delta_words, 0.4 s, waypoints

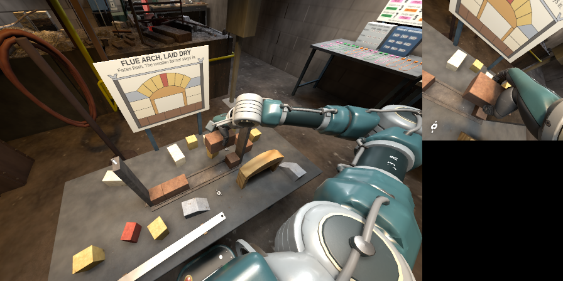R 36 421 387, 1 100 0, -46 0 89, 51, tips 15 14 125, 23 79 125, 6 80 125, -10 42 56, -22 42 51. Base. Camera 686, 0 75 66, 100 0 0

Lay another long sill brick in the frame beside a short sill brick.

R left 8 down 157 near 6 tipaway 0 close 15t503540488i498479496m500479494r500500500l500500500 B500500500
